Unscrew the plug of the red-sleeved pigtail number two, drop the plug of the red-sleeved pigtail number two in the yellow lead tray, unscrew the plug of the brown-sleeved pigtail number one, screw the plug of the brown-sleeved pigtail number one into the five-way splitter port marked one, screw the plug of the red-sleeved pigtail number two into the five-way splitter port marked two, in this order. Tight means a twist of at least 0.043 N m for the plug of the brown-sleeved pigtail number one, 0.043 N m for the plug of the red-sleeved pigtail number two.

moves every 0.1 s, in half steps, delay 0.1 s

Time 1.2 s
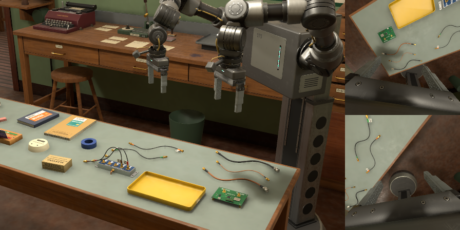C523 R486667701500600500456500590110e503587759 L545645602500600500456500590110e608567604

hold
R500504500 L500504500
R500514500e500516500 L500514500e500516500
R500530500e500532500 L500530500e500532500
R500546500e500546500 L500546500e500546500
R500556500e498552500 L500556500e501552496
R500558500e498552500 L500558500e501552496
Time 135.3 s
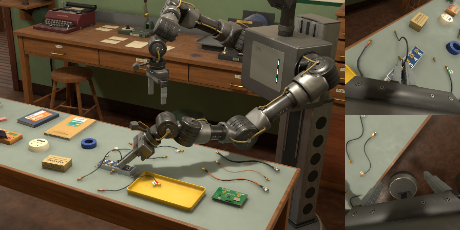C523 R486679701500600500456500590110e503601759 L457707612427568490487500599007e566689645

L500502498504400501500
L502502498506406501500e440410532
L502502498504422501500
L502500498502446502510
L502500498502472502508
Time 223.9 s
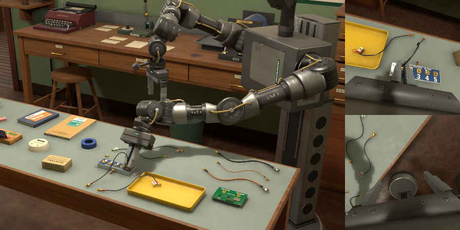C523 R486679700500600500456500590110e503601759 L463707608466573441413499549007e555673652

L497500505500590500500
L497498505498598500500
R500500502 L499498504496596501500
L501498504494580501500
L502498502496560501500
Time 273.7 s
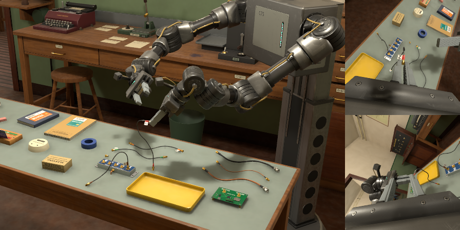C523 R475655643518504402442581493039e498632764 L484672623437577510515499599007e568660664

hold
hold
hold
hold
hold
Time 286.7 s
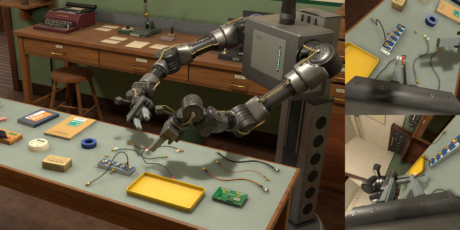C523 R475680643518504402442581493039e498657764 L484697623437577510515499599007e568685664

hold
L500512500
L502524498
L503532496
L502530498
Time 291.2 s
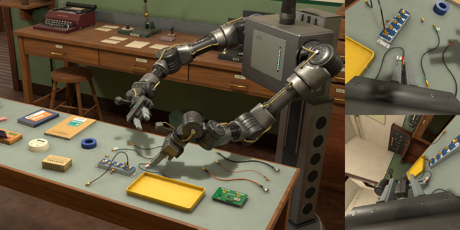C523 R475680643518504402442581493039e498657764 L484712623437577510515499599007e574692661

hold
hold
hold
hold
hold
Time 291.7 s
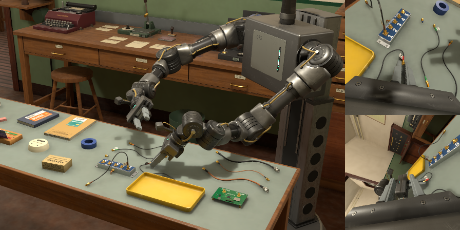C523 R475680643518504402442581493039e498657764 L484712623437577510515499599007e574692661

hold
hold
hold
hold
hold
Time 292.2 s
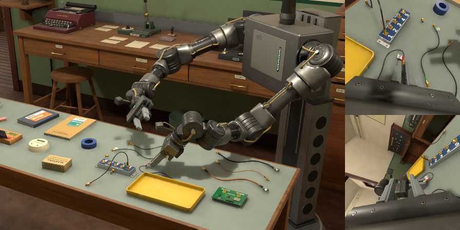C523 R475680643518504402442581493039e498657764 L484712623437577510515499599007e574692661

hold
hold
hold
hold
hold
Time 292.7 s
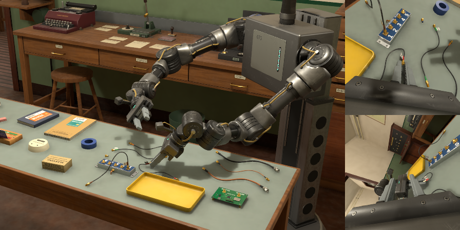C523 R475680643518504402442581493039e498657764 L484712623437577510515499599007e574692661

hold
hold
hold
hold
hold
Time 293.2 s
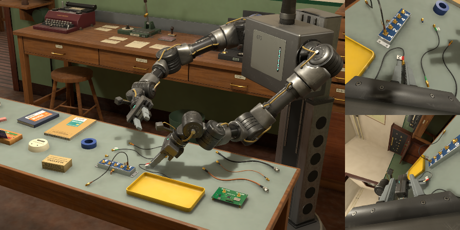C523 R475680643518504402442581493039e498657764 L484712623437577510515499599007e574692661

hold
hold
hold
hold
hold
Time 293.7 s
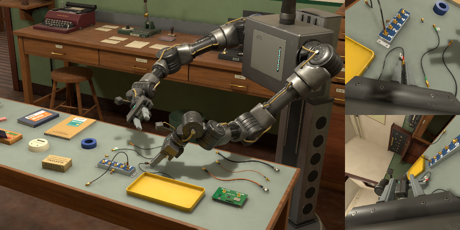C523 R475680643518504402442581493039e498657764 L484712623437577510515499599007e574692661

hold
hold
hold
hold
hold
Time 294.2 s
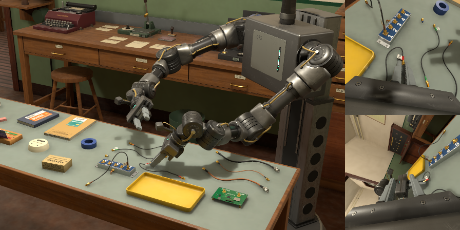C523 R475680643518504402442581493039e498657764 L484712623437577510515499599007e574692661

hold
hold
hold
hold
hold
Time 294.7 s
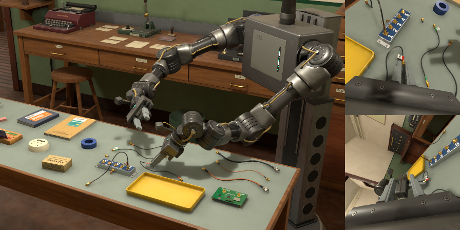C523 R475680643518504402442581493039e498657764 L484712623437577510515499599007e574692661

hold
hold
hold
hold
hold
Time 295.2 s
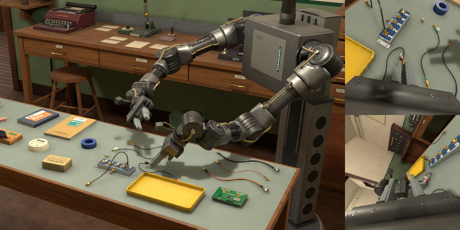C523 R475680643518504402442581493039e498657764 L484712623437577510515499599007e574692661

hold
hold
hold
hold
hold
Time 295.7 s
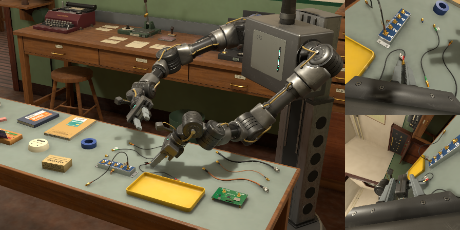C523 R475680643518504402442581493039e498657764 L484712623437577510515499599007e574692661

hold
hold
hold
hold
hold
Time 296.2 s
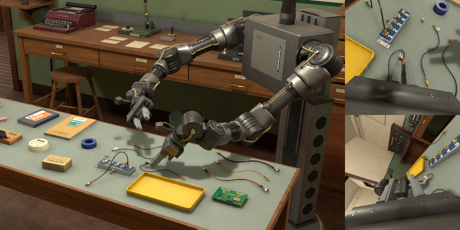C523 R475680643518504402442581493039e498657764 L484712623437577510515499599007e574692661

hold
hold
hold
hold
hold
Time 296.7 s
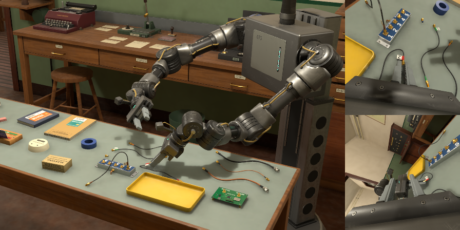C523 R475680643518504402442581493039e498657764 L484712623437577510515499599007e574692661

hold
hold
hold
hold
hold
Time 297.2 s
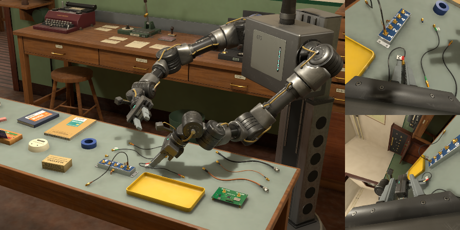C523 R475680643518504402442581493039e498657764 L484712623437577510515499599007e574692661

hold
hold
hold
hold
hold
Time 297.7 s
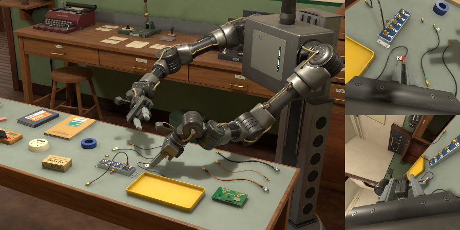C523 R475680643518504402442581493039e498657764 L484712623437577510515499599007e574692661

hold
hold
hold
hold
L500502500
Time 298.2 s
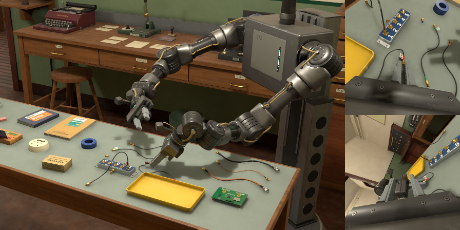C523 R475680643518504402442581493039e498657764 L484712623437577510515499599007e574692661

L502504500500500500513
L502504500
hold
L500500500
L500498500
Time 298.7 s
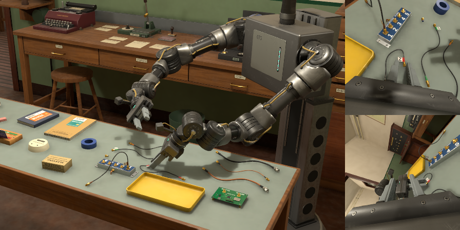C523 R475680643518504402442581493039e498657764 L484712623437577510515499599020e575693661

L504490499
L509482498
L509486498e494494499
Le497496483
Le499496473
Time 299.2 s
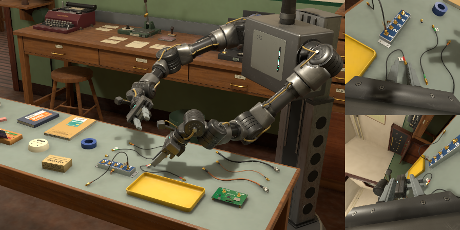C523 R475680643518504402442581493039e498657764 L486710622437577510514500599020e574692660

L500500500e500494469
L500498500500500500503e503494468
L504492501e496490481
L508484500
L511476498
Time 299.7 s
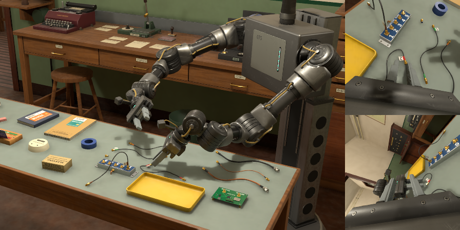C523 R475680643518504402442581493039e498657764 L486709622437577509514500599023e573690655

L513474499
L510484500
hold
L502500498
hold
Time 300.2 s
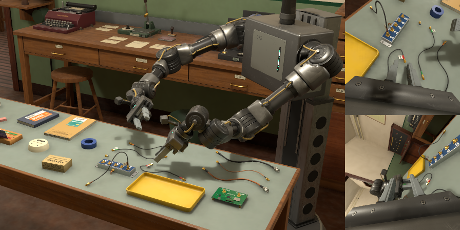C523 R475680643518504402442581493039e498657764 L488705622437577509514500599023e570688659

hold
hold
L496494497500498500500
L492486488500494502500
L488474479497490505500
L483464472494486507500e509502465
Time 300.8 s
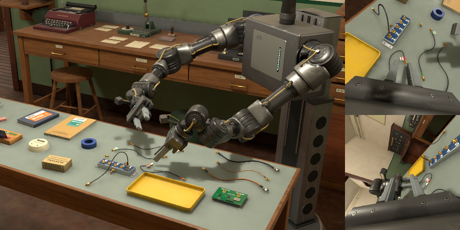C523 R475680643518504402442581493039e498657764 L487703620436576507511501599023e571688656

L478454471494482509500e512500453
L474448468494480511500e515500446
L473446474495480515500e518500443
L472448480494480517500e523500437
L471456490496480518500e528500434
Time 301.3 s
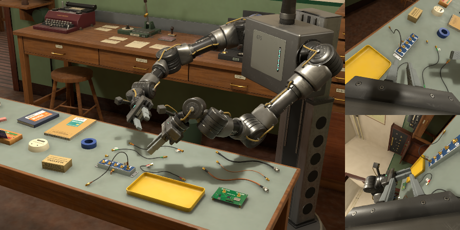C523 R475680643518504402442581493039e498657764 L481692614430571493496505600023e574688647

L472466498496482518500e530498433
L476480507499486516500e534498434
L481496514501490515500e536498436
L488512520503494513500e537496440
L493524523504496511500e538498445
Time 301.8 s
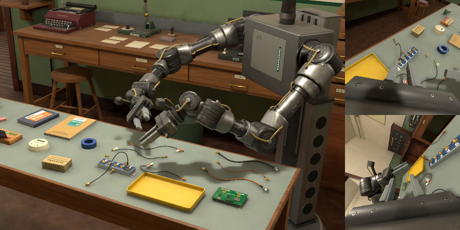C523 R475680643518504402442581493039e498657764 L475687615423561482482505598023e583687628

L499530522504498509500e535498450
L504536521505500507500e531498458
L505534517505500505500e528496465
L505528513505500503500e519496475
L505518507e512496484
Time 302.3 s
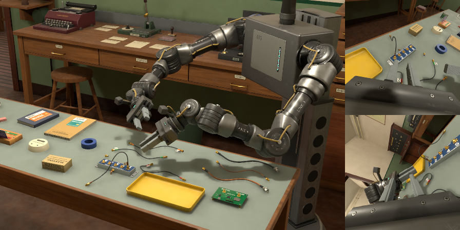C523 R475680643518504402442581493039e498657764 L475695619420557483480501598023e589686620

L504510503
hold
hold
hold
Le499494494
L500500502e499474473
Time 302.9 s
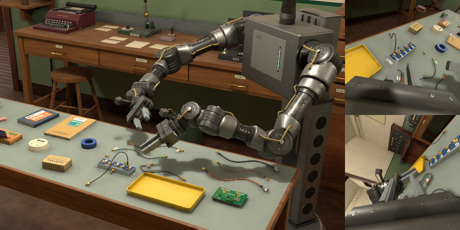C523 R475680643518504402442581493039e498657764 L476696620420557484480500598023e591686617

Le502454453
Le499442447
Le498436449
Le495434454
Le494430458
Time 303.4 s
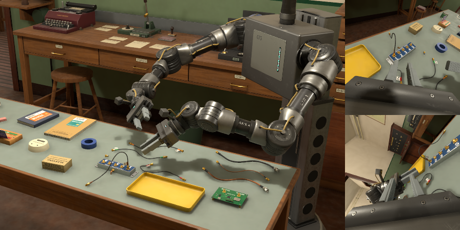C523 R475680643518504402442581493039e498657764 L476697620420557483480500598023e591676608

L502500500e491430463
Le490428467
Le489430473
Le486428479
Le485426483
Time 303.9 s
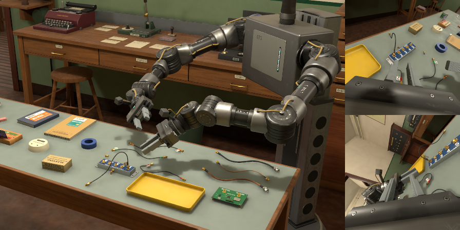C523 R475680643518504402442581493039e498657764 L476696620419557484480500598023e588656598

Le484426488
Le483426492
Le480428500
Le479426502
Le475424511
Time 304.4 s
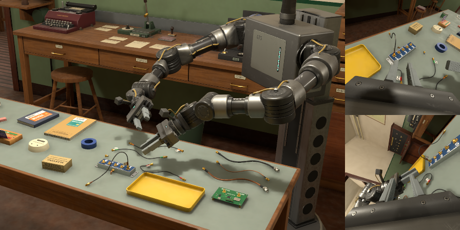C523 R475680643518504402442581493039e498657764 L476696620419557484480500598023e585641597

L502500500e474424515
Le471426521
Le472432525
L500500500e471430533
L500500500500500498500e470436537
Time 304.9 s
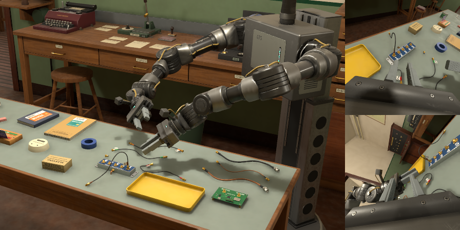C523 R475680643518504402442581493039e498657764 L476696620419557484480500598023e577620602

L500500498e475448534
Le485468521
hold
hold
hold
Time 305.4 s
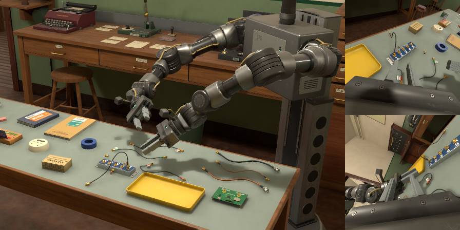C523 R475680643518504402442581493039e498657764 L476697620420557484480500598023e574613607

hold
R503488507497494514506 L505506507503498486500e497500504
R506476511494486527500 L508514510506496471500e492504509
R507468516495482536500 L512518511508494461500e487504516
R509470516494482538500 L514518511509494459500e481506521
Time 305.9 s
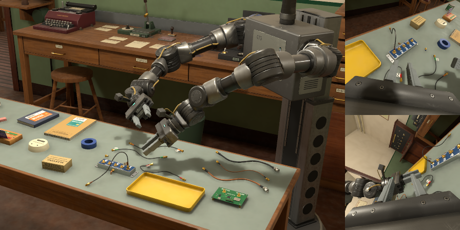C523 R476677644523504403434574487045e497655765 L477698621427567484479500598023e573614607

R507468514494482538500 L516518512508494461500e476508526
R507470514492482537500 L516518513508494461500e471514533
R507472514493482535500 L516518512508496461500
R507470516495482536500 L516520512511496459497
R505468515495482536500 L514524509511496459500
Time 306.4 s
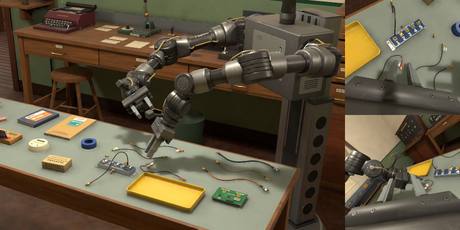C523 R478669648536508407416546471045e494645764 L481703624457590489474500597023e566616616

R507470516495482536500 L515528507508498461496
R507472514493482535500 L516532503508498461500
R505470515492482537500 L516530503510500463500
R505472515494482538500 L509518504507500475500
R505470515495482536500
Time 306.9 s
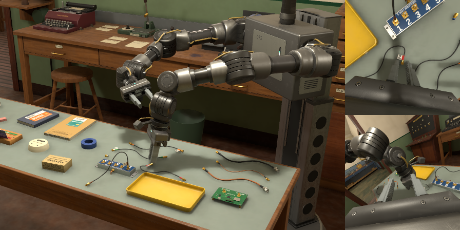C523 R479662652546516413412517456045e493635764 L484710625486599496474500596019e555624635

R507470514495482536500
R507470514494482538500
R505472513494482538500 L500500500
R505472515495482536500
R505472515493482535500
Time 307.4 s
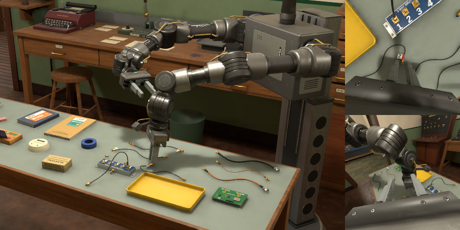C523 R480656655552527419418488444045e493625763 L484710625486599496473500596019e554624636

R505472515493482533500
R504482509497488522500
R501492504500494510500
hold
hold
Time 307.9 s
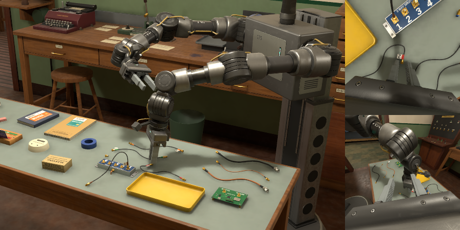C523 R481652657554533423427474437045e494619763 L484710625486599496473500596019e554624636

hold
L500508500500500500497
L500514498500500500495
L500518500
L500514500
